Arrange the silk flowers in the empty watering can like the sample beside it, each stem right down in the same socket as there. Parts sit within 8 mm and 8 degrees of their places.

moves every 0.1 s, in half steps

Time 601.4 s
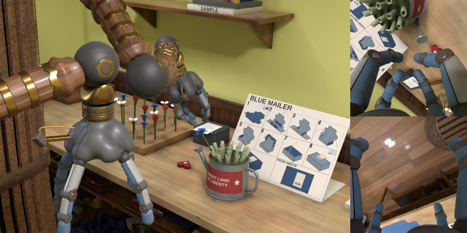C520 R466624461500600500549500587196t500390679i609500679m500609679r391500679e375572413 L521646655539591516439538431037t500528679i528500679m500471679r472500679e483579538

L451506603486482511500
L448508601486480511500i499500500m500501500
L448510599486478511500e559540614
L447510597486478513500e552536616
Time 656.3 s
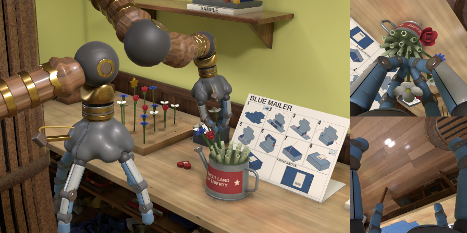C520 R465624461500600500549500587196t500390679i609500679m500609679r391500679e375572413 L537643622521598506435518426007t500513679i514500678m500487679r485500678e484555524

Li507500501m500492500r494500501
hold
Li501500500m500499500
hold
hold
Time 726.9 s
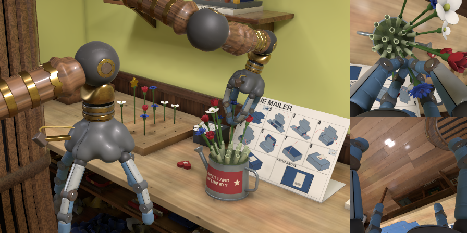C520 R466624461500600500549500587196t500390679i609500679m500609679r391500679e375572413 L551643638469595496409469472001t500509679i510500678m500489679r490500679e520552555

Li494499497r510501494
Lt500497498i497499498m500504498r505500497
Lt500501500i499500500m500501500r500500501
Li501500500m500499500r499500500
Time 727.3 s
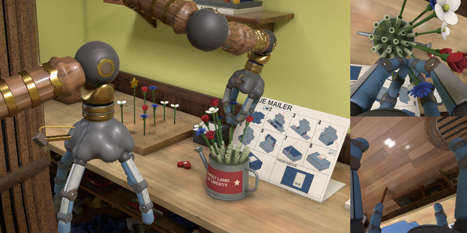C520 R466624461500600500549500587196t500390679i609500679m500609679r391500679e375572413 L551643638469595496409469472003t500511679i511500679m500488680r488500680e520552555

Lt500501500i502500500m500498500r499500500
Lt500502500m500498500r498500499
Lt500503499i503500499m500497499r497500499
Lt500508499i508500500m500492499r492500499
Lt500508500
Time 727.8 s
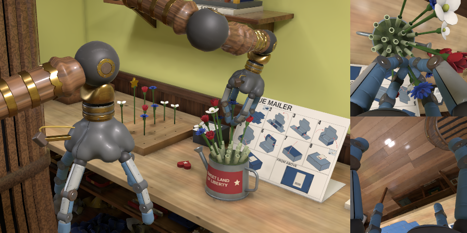C520 R466624461500600500549500587196t500390679i609500679m500609679r391500679e375572413 L551643638469595496409469472010t500515679i514500678m500485678r485500679e520552555

Li506500501
hold
hold
Li501500500
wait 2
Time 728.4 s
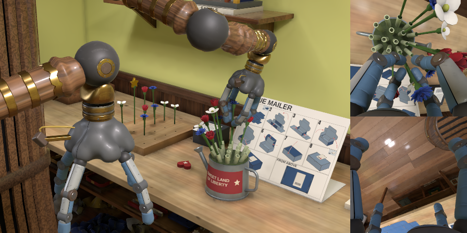C520 R466624461500600500549500587196t500390679i609500679m500609679r391500679e375572413 L551643638469595496409469472022t500521679i520500679m500479678r480500679e520552555

L517498494
L534494488
L544492484e510488508
L545490482e512484508
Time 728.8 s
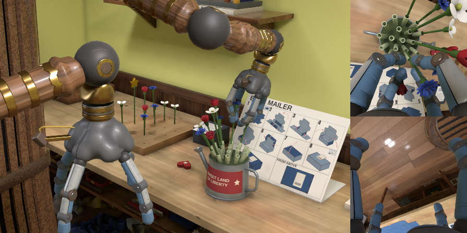C520 R465624461500600500549500587196t500390679i609500679m500609679r391500679e375572413 L557642636468595496409468472022t500521679i521500679m500479678r480500679e521551557

L545486480e512484508
L544484486t500502499i502500500m500498500r498500500e513486512
L543474509504492499500
L539462537506484501500t500503500i503500500m500498500r497500500
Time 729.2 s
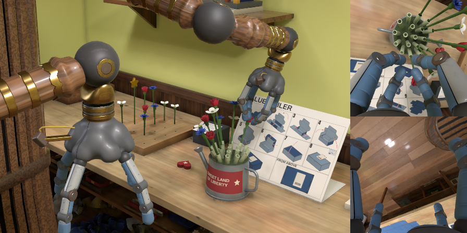C520 R466624461500600500549500587196t500390679i609500679m500609679r391500679e375572413 L568638633468595497410469469025t500522678i522500679m500478678r478500679e524548559

L524460562506480501500t500503500i503500500m500497500r496500500
L504466583508480498500t500503500i504500500m500496500r496500500e531484551
L481478594507480496500t500504500i504500500m500496500r496500500
L463486596507480494500m500497500r497500500
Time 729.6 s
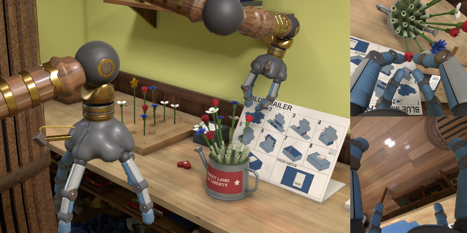C520 R466624461500600500549500587196t500390679i609500679m500609679r391500679e375572413 L570631650469595497416471454032t500526678i526500678m500474678r474500678e530545570

L446496591507480494500t500503500i504500500m500496500r496500500
L437504585507480494500t500503500e509514531
L429510579507482492500t500503500i504500500m500496500r496500500e506514527
L424512574507484492500t500503500i503500500e504518526
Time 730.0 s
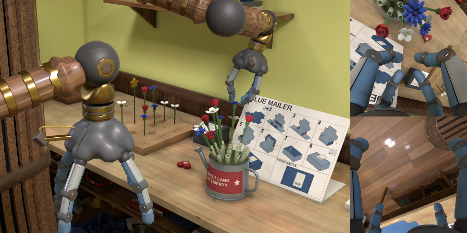C520 R466624461500600500549500587196t500390679i609500679m500609679r391500679e375572413 L557632669474597497423478441040t500530678i530500678m500470678r470500678e533547578

L419514569507482494500t500503500i503500500m500497500r497500500e504518526
L418516567505482495500e504520530
L418518565505484495500e503522534
L415520563505484495500e504520538
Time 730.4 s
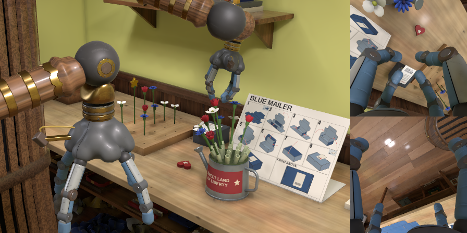C520 R466624461500600500549500587196t500390679i609500679m500609679r391500679e375572413 L539636684479598498430483430045t500533678i532500678m500468678r468500678e534551585

L415522561505484493500e505518542
L415522561505484493500
L413522562503482493500
L413524560503482493500e502522559
